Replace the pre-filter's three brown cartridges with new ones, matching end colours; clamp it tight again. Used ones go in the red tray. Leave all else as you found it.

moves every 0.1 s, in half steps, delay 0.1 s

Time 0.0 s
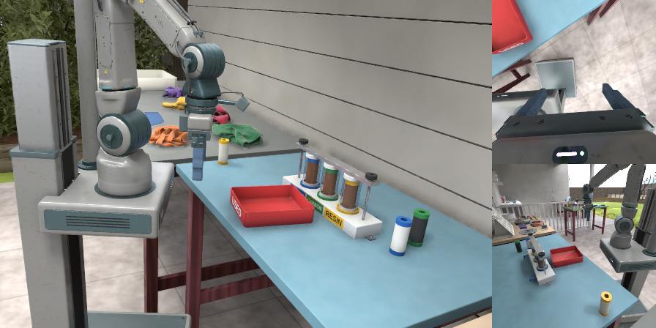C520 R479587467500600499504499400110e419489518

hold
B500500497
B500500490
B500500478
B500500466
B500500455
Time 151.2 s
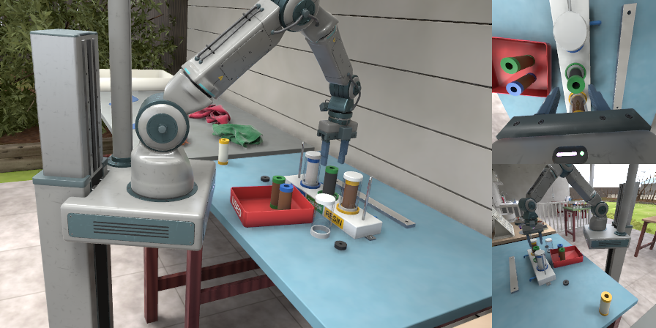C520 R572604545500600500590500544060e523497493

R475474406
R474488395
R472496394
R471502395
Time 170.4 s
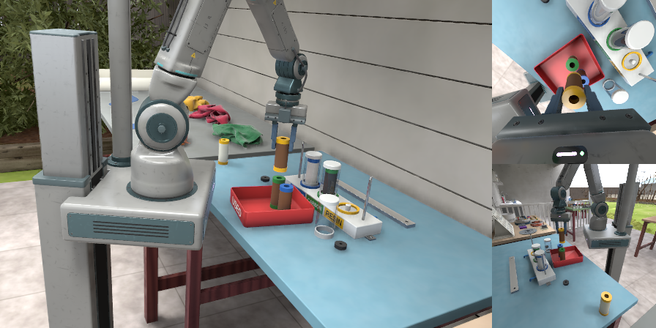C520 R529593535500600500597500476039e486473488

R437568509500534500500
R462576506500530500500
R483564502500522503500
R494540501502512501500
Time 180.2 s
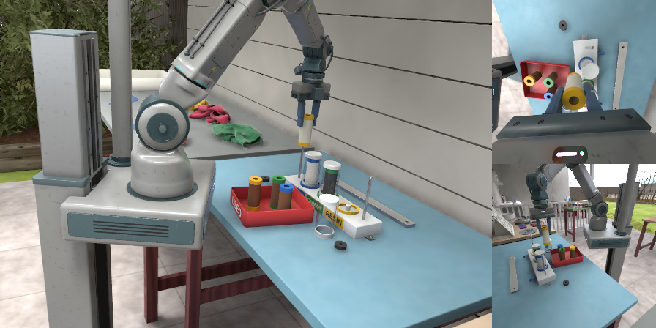C520 R556581558500600500589500545038e510486492

R578500414
R578500414500502500500
R577502416
R572514419500500500500
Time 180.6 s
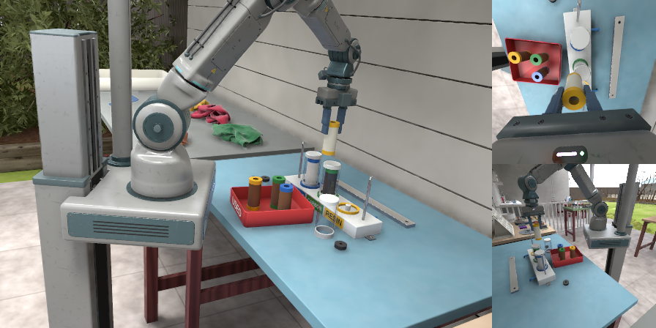C520 R570581542500600500590500544038e513487485

R566530427
R552562441e541536471
R537588460
R520598478
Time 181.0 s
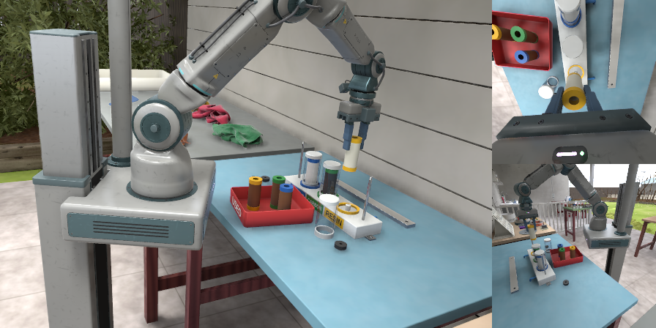C520 R582590529500600500590500544038e520492479

R509592489
R502570497
R501544498
R500518500
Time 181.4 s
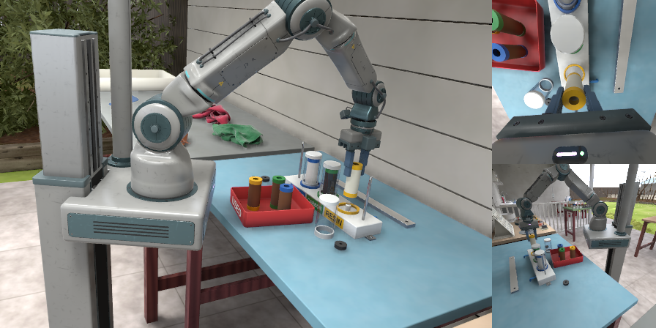C520 R584607527500600500590500544038e527500478

hold
R499500502
R500500500
hold
R498504499
R497512500
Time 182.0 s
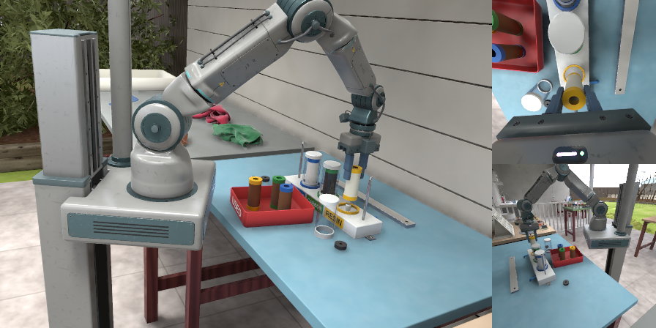C520 R584608527500600500590500545038e528501479

R497520500
R500524500
R500522500
R501520498
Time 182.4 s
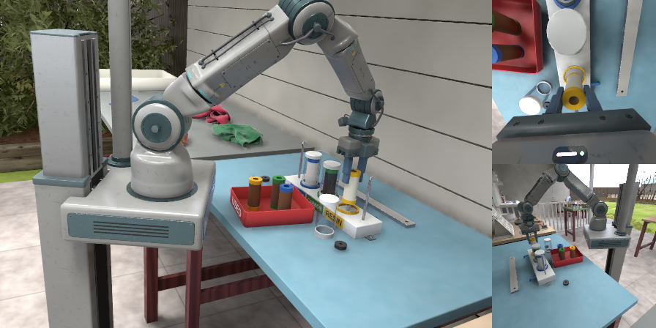C520 R584612527500600500589500545038e530503479

R500520500
R500522500
R500522500
R500524500
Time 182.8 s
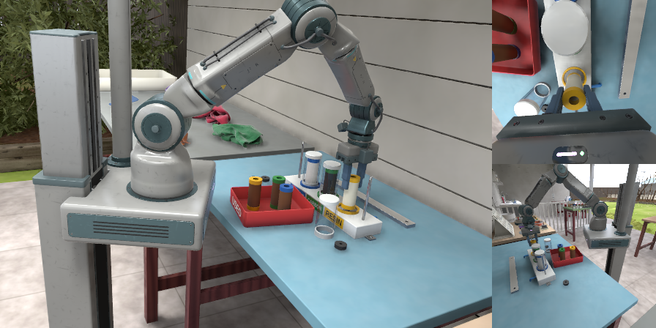C520 R584616527500600500590500544038e531504480

R500522500
R498524499
R498528499502500501500
hold
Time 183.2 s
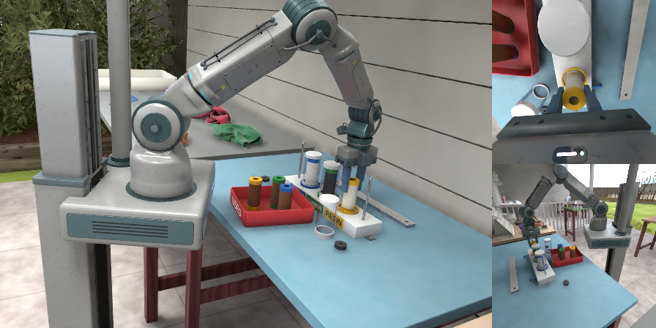C520 R584617527501600500590499544038e532505480

hold
hold
R498516499
R498506499500498503518
R498502499
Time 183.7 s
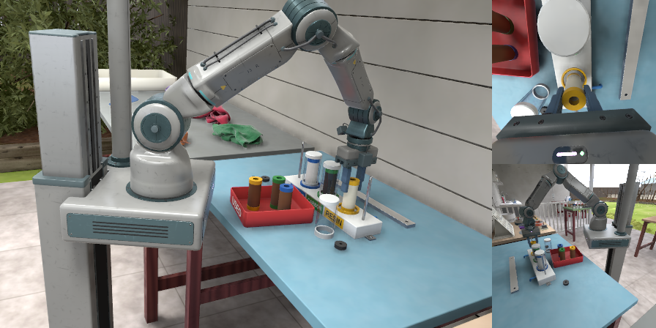C520 R584618527500600500590500544049e532505480

R500500500
R500496500500500500500
hold
hold
R500490500
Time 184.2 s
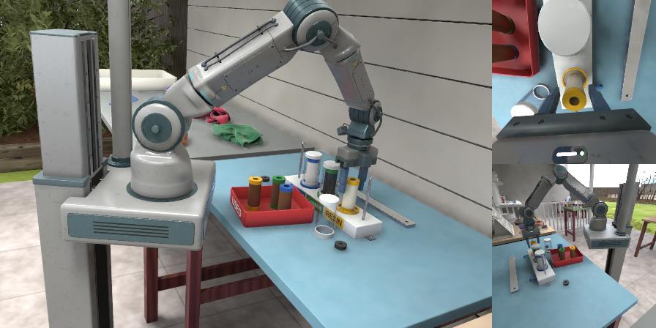C520 R584618527500600500590500545056e532505480

R500476500
R500454500
R498436496
R490430487
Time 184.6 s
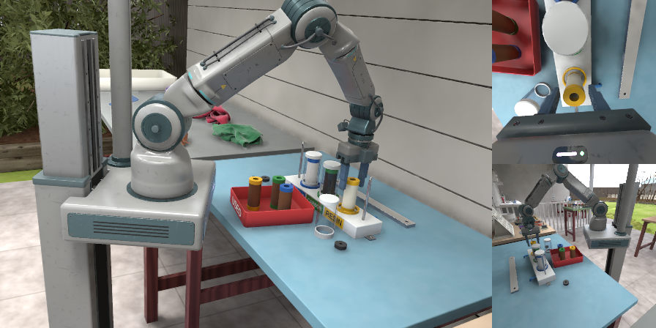C520 R584613527500600500590500545056e530503479

R476436473500500500516
R456452452
R441470436
R433488426
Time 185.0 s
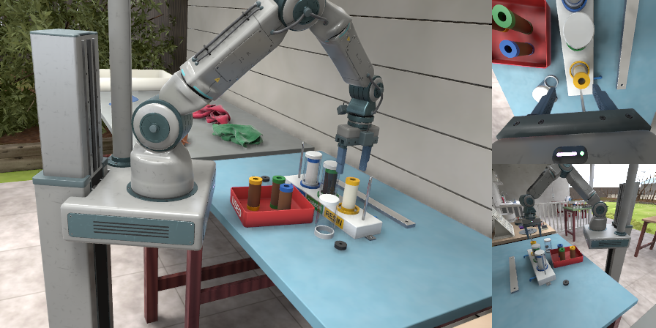C520 R579601522500600500590500544072e522494475

R435502428
R446514439
R461522456
R477526477
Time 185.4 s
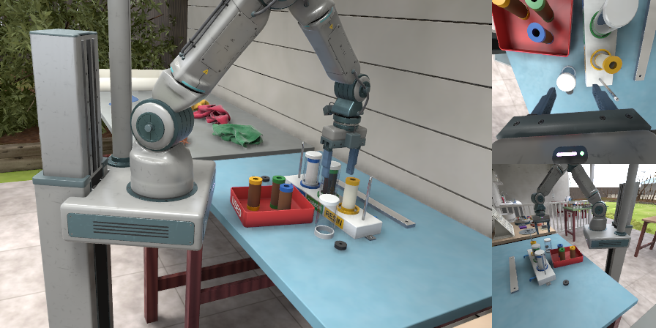C520 R566601506500600501590500545072e510485467

R492524491
R498514499
hold
R500500500
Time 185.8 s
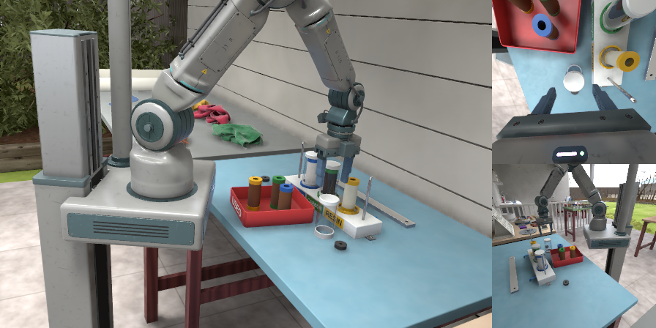C520 R564605504500600500590500545072e511486467

hold
hold
R500512500
R500526500
R500546500
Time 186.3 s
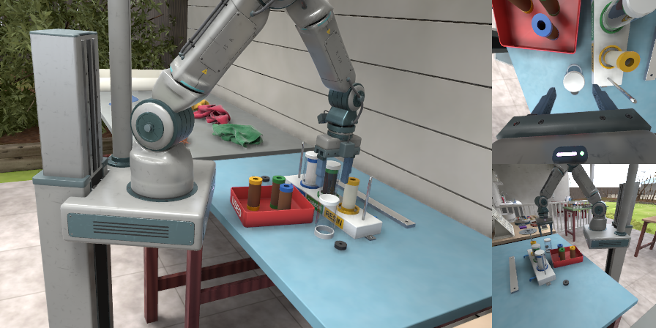C520 R564605505500600500590500545072e511486467

R500560500
R500564500
R500556500
R500542500
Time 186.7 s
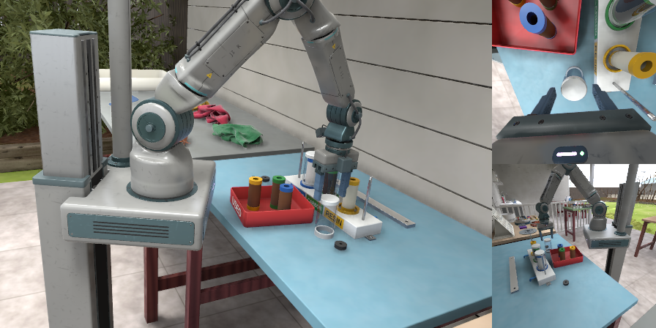C520 R564618505500600500590500545072e520493469

R500530500
R500516500
hold
hold
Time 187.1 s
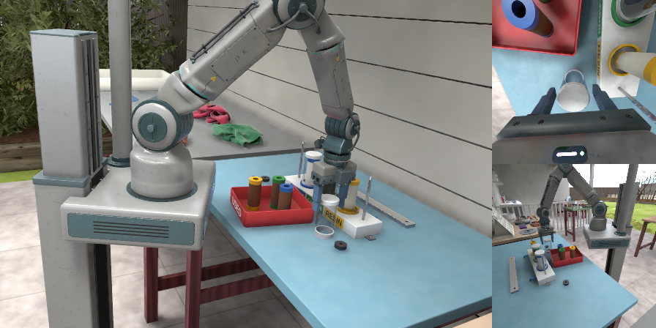C520 R564623505500600500590500545072e522495470

R500500500500500500478
hold
hold
hold
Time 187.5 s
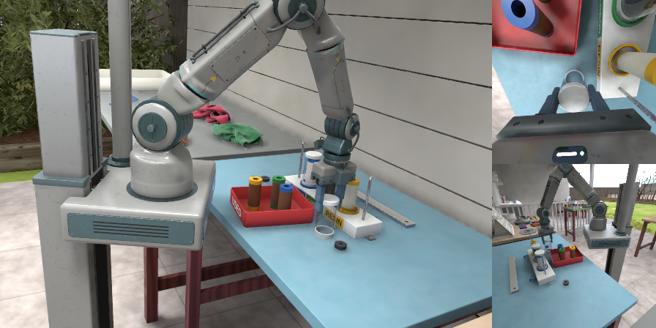C520 R564623505500600500590500545053e522495470

hold
R500500500500500500494
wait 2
R500488500
R500474500
R502450501
R502430501
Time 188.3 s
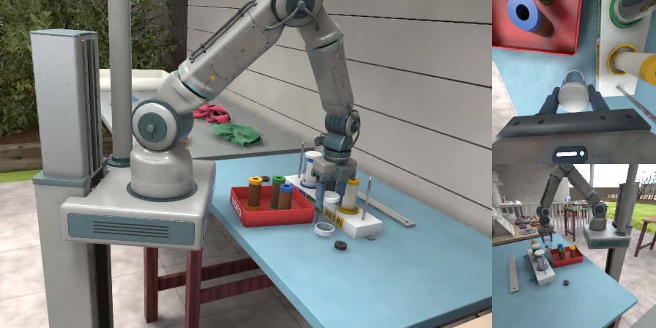C520 R564620505500600500590500545053e521494469

R506410505
R508400509
R515396517
R523400526
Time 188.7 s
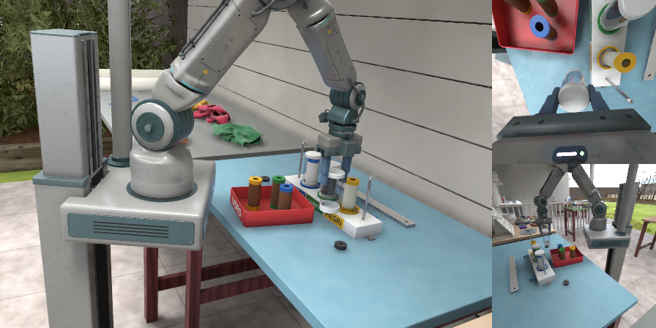C520 R565599506500600500590500544053e509485468

R534410537
R545422549
R557444560
R563468568
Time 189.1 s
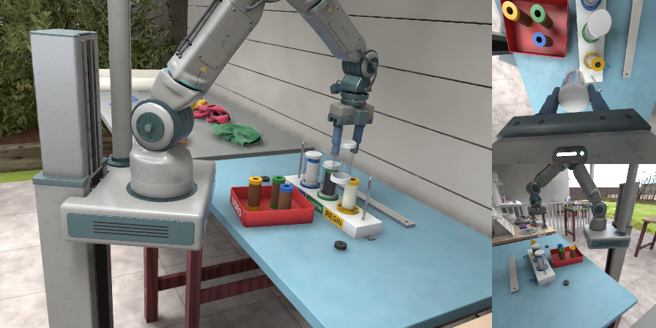C520 R572584514500600500590500545053e507484470

R559494564
R546512552
R528522530
R511524512e522518502
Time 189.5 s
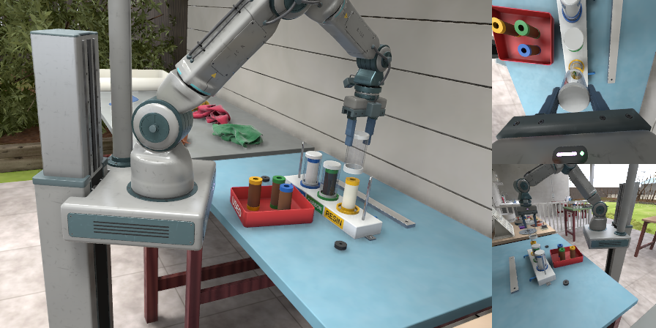C520 R583583526499600500590500544053e517490476

hold
hold
R500500500
hold
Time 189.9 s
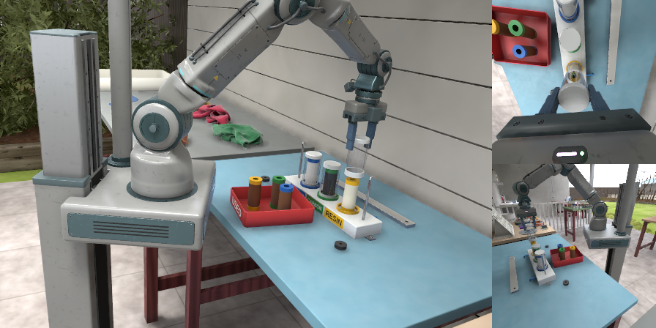C520 R584586526500600500590500544053e520493476

R500500500
R500506500
R500518500
R500536500
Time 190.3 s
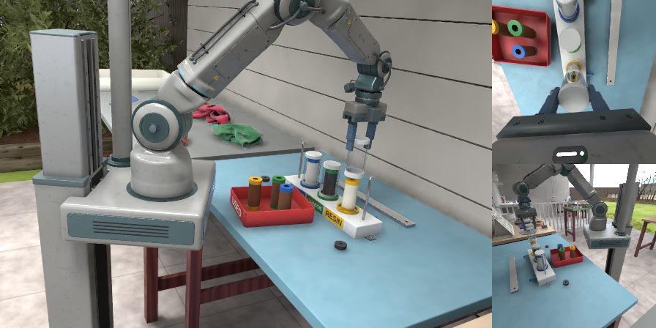C520 R584588527500600500590500544053e521493476

R498552499
R498564499
R500568500
R500566500
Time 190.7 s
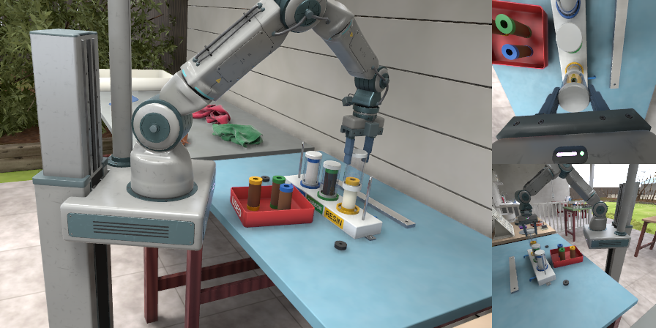C520 R584598526500600500590500544053e524496477

R500562500
R498552499
R498540499
R498528499
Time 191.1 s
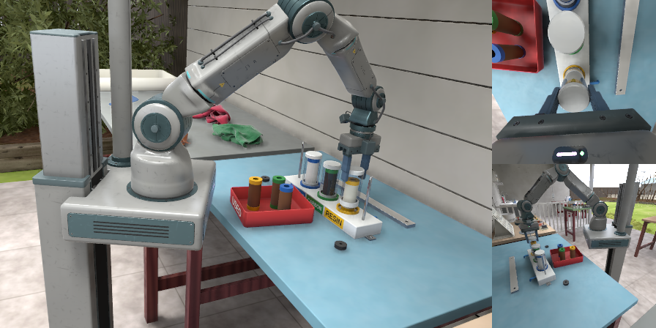C520 R584610526500600500590500544053e529501478

R500520500
R500514500
hold
hold
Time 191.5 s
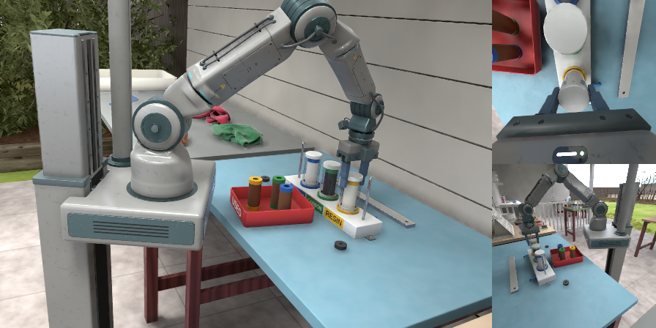C520 R584613526500600500590500544053e530503479

R500502500500500500517
hold
hold
hold
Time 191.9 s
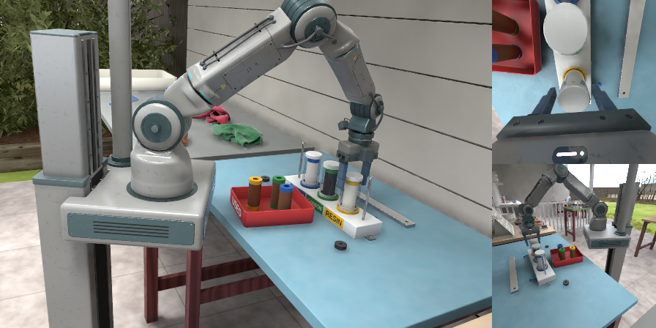C520 R584614526500600500590500545070e531504479

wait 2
R500488500
R500474500
R500454500
R503442502
R512442514
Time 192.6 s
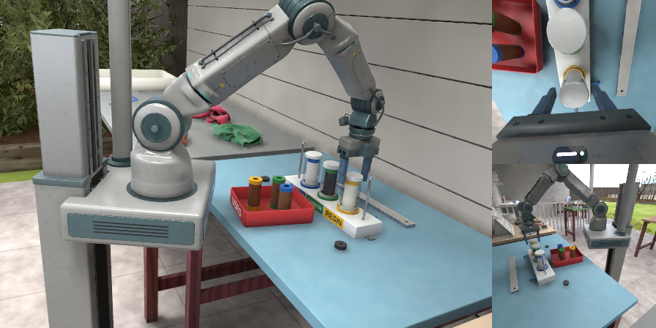C520 R584609526500600500590500544070e529501478

R522456530500500500482
R539474557
R556488578
R564498587500498500500
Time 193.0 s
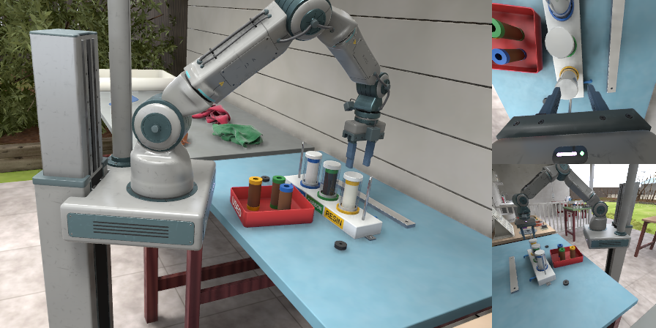C520 R588600532500600501590500544052e528501481

R567502589
R564504589
R563508588
R557512579
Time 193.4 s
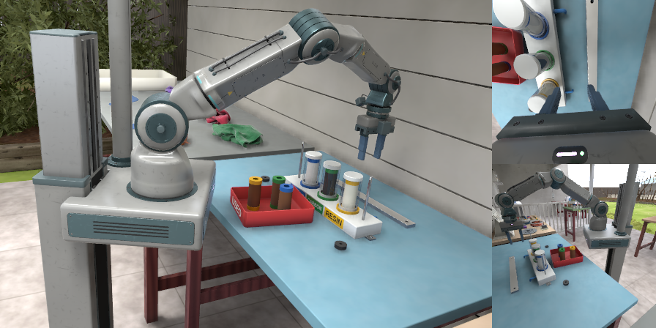C520 R601599550500600500589500545052e537515495

R548516561
R530518536
R513520516
R503512502
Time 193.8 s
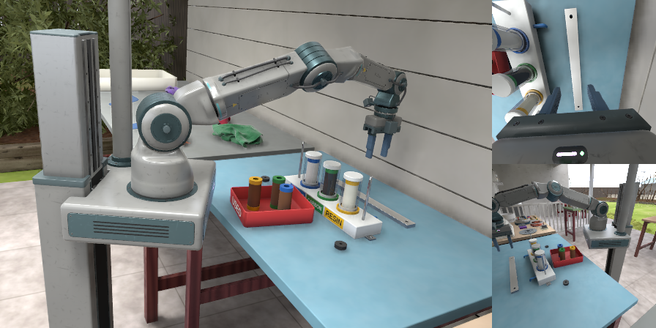C520 R610603563499600500589500545052e541532510

R502504501500498500500
hold
R500500500
hold
